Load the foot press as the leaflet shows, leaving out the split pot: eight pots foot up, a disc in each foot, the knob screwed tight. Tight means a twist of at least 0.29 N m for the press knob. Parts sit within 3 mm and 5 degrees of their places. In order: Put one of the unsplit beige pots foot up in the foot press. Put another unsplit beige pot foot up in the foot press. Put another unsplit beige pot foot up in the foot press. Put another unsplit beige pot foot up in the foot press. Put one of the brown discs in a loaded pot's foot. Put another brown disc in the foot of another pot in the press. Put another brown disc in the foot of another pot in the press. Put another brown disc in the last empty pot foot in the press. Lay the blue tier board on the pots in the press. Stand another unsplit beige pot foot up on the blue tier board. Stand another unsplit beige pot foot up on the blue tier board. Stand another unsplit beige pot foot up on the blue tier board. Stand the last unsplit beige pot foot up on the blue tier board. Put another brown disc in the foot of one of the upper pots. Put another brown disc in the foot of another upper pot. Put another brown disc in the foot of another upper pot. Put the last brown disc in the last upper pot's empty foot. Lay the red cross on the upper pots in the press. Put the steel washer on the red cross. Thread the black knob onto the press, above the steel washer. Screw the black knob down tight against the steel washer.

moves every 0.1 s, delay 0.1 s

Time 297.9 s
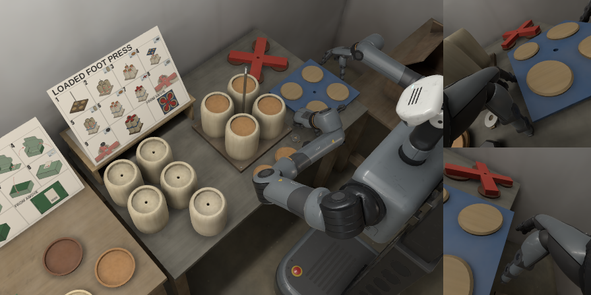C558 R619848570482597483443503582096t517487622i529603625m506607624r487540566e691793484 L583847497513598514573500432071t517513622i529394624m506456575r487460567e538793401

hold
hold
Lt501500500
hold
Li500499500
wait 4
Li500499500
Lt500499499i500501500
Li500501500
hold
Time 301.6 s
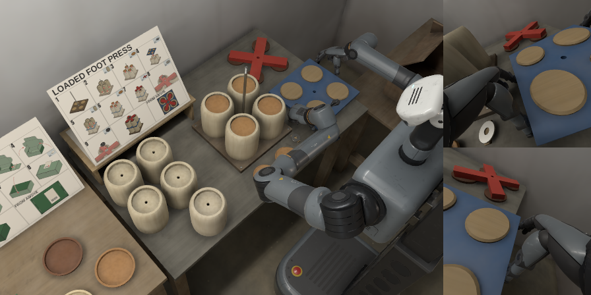C558 R612848570484597482438504578096t513490622i529607623m506607624r487540566e687793486 L579847502515597518576500436071t516513621i529396624m506456575r487460567e539793403

Rt510495499 Lt502500499
Lt501502499i500498499
Rt510494498i500501500 Lt501504498i500499500
Rt511494498 Lt501505499i500501501
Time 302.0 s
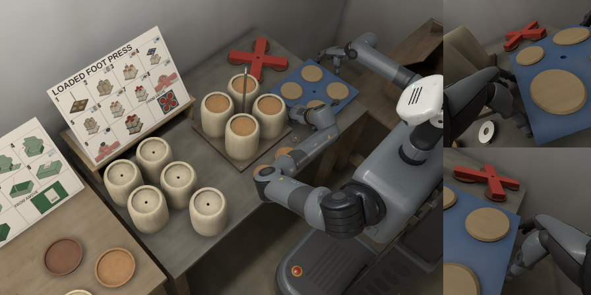C558 R613848570484597482438504578096t514490622i529608623m506607624r487540566e687793486 L579847502515597518576500436071t517514620i529396623m506456575r487460567e539793403

Rt511494498 Lt501504499i500503501
Rt512494498i500501500 Li499504501
Rt512494498i500501500 Lt501501499i499504501
Ri500501500 Li500504501
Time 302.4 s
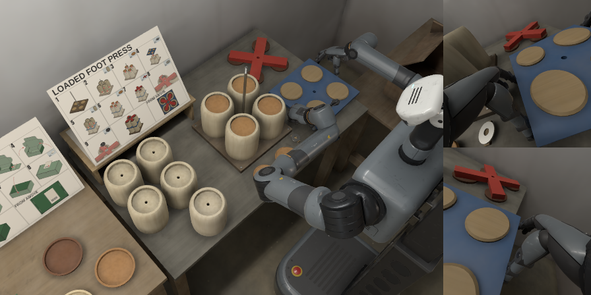C558 R612848570484597483437503578096t515488622i529607623m506607624r487540566e687793486 L579847503515597518577500436074t516518619i529399624m506456575r487460567e539793403

Rt512494497i500499500 Li500505502
Rt512494497i500500499 Lt502499500i500506501
Ri500501500
Rt513494498i500501500 Li499506501
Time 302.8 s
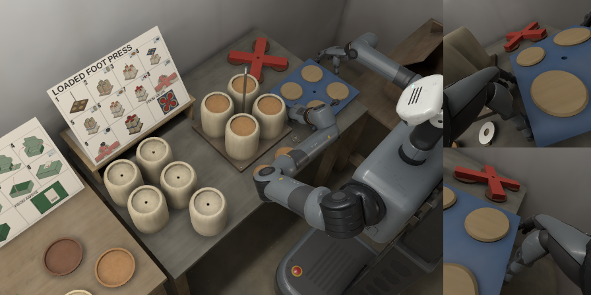C558 R612848570483597483437503577096t516487620i529606623m506607624r487540566e687793486 L579847503515597518577500436073t517518618i528401625m506456575r487460567e539793403

Ri500500501
Ri500501500 Li499506502
Li499507502
Rt513495498
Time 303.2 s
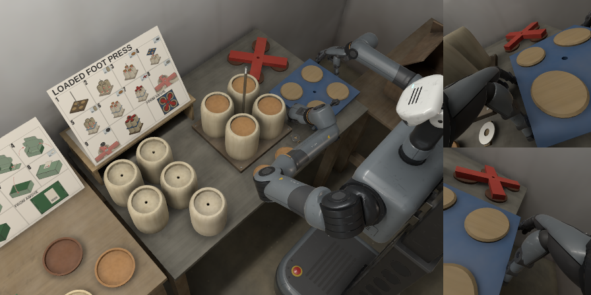C558 R613848570483597483437503577096t516486621i529606624m506607624r487540566e687793486 L579847503515597518577500436072t517517618i528401625m506456575r487460567e539793403

Li499507501
Rt514495498 Lt501500501
R494498495 L508498502
R494496495 L509496502i499505501
R495492496 L509492502
R495489496 L509488502t500500499
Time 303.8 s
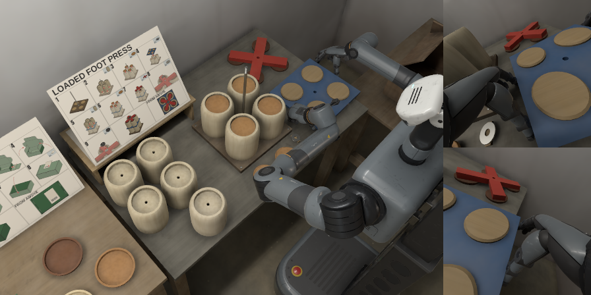C558 R612847570483597483436503577096t516485620i529606624m506607624r487540566e687793486 L579846502515597518577500436070t517517619i528405626m506456575r487460567e539793403

R495486495t515496499 L508484502t500498501i500501500
R494484495t515497499i500501499 L507482502t499496503i500499500
R494485496 L507482503
R495487496 L507484503i500498500
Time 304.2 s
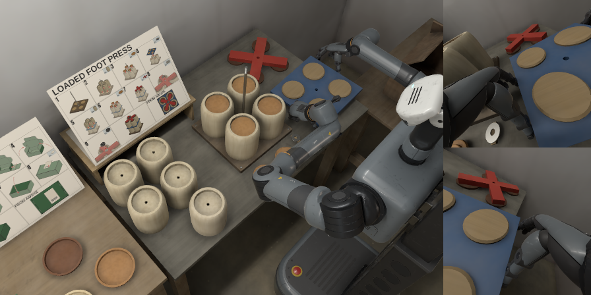C558 R612842570483597483436503577096t516483619i529605623m506607624r487540566e688792487 L579841502515597517577499436066t517514621i528407627m506456575r487460567e538792403

R495492495t515498499i500501500 L508488503i500498499
R495496495i500499501 Li500497499
Ri500498501 L508494503i500497499
Li500497499
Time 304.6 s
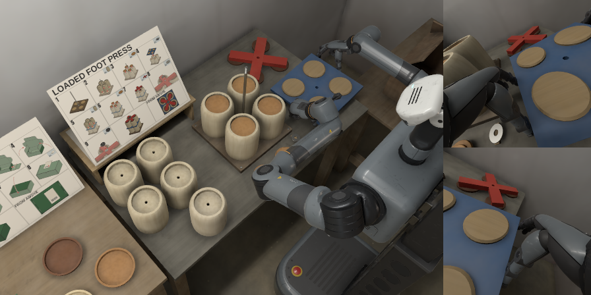C558 R612839570483597483436503577096t517483619i529606624m506607624r487540566e689791487 L579839502515597517577499436066t516513622i528405626m506456575r487460567e538791403

Ri500498500 Lt501500500
Ri500498500
Ri500497500
Ri500497501
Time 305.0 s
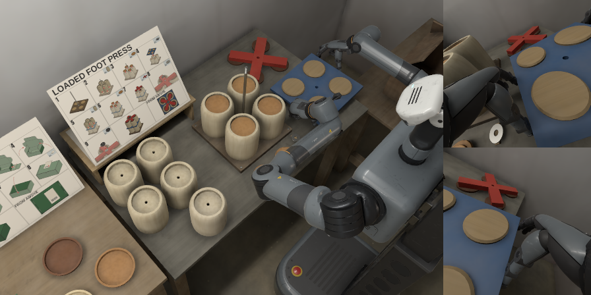C558 R612839570483597483436503577096t517482619i529604623m506607624r487540566e689790487 L579839502515597517577499436066t516513622i528404626m506456575r487460567e537791403

Ri500496501 Li500499500
Ri499494502
Ri499493502 Li500499500
R495499495i499493502 Lt502500500i500499500
Ri499493502 Li500499500
Li500499500
